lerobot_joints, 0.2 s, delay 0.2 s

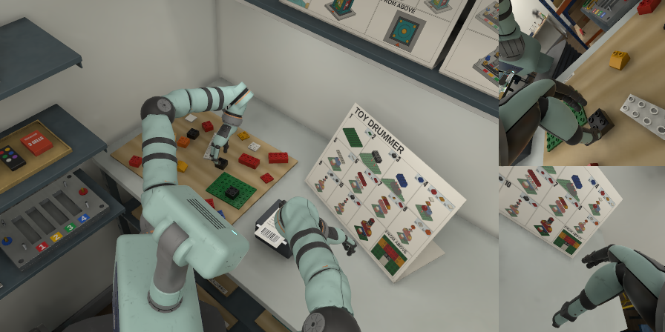R joints 144 32 -95 101 -114 89 -107, 461 85 186, 0 0 -100, 100 0 0, 81, tips 13 -10 103, 18 89 104, 3 90 105. L joints 54 115 -67 80 -93 132 -22, 291 583 56, 0 -1 -100, 67 75 0, 41, tips 13 -12 104, 18 -66 105, 3 -66 105. Torso joints 160. Base. Camera 134 -476 1140, 16 67 -73, 98 -22 1
{"right_j1.pos": 144.3, "right_j2.pos": 32.2, "right_j3.pos": -94.9, "right_j4.pos": 100.9, "right_j5.pos": -113.7, "right_j6.pos": 88.8, "right_j7.pos": -107.1, "right_grip.pos": 100, "right_thumb_x.pos": 12.6, "right_thumb_y.pos": -10.3, "right_thumb_z.pos": 103.3, "right_index_x.pos": 17.8, "right_index_y.pos": 89.0, "right_index_z.pos": 104.3, "right_middle_x.pos": 3.4, "right_middle_y.pos": 89.6, "right_middle_z.pos": 105.3, "left_j1.pos": 54.0, "left_j2.pos": 115.4, "left_j3.pos": -67.4, "left_j4.pos": 80.0, "left_j5.pos": -93.3, "left_j6.pos": 131.9, "left_j7.pos": -22.4, "left_grip.pos": 51, "left_thumb_x.pos": 12.5, "left_thumb_y.pos": -12.2, "left_thumb_z.pos": 104.5, "left_index_x.pos": 17.8, "left_index_y.pos": -66.2, "left_index_z.pos": 105.3, "left_middle_x.pos": 3.3, "left_middle_y.pos": -66.3, "left_middle_z.pos": 104.8, "t1.pos": 160.4, "forward.pos": 0.0, "left.pos": 0.0, "turn_left.pos": 0.0}

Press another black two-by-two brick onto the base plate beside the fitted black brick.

{"right_j1.pos": 144.3, "right_j2.pos": 32.2, "right_j3.pos": -94.9, "right_j4.pos": 100.8, "right_j5.pos": -113.7, "right_j6.pos": 88.8, "right_j7.pos": -107.1, "right_grip.pos": 100, "right_thumb_x.pos": 12.6, "right_thumb_y.pos": -10.3, "right_thumb_z.pos": 103.3, "right_index_x.pos": 17.8, "right_index_y.pos": 89.0, "right_index_z.pos": 104.3, "right_middle_x.pos": 3.4, "right_middle_y.pos": 89.6, "right_middle_z.pos": 105.3, "left_j1.pos": 53.6, "left_j2.pos": 114.7, "left_j3.pos": -68.1, "left_j4.pos": 80.3, "left_j5.pos": -91.6, "left_j6.pos": 129.0, "left_j7.pos": -20.6, "left_grip.pos": 51, "left_thumb_x.pos": 12.5, "left_thumb_y.pos": -13.6, "left_thumb_z.pos": 104.5, "left_index_x.pos": 17.8, "left_index_y.pos": -65.3, "left_index_z.pos": 105.4, "left_middle_x.pos": 3.3, "left_middle_y.pos": -65.3, "left_middle_z.pos": 104.8, "t1.pos": 160.4, "forward.pos": -0.1, "left.pos": 0.0, "turn_left.pos": 0.0}
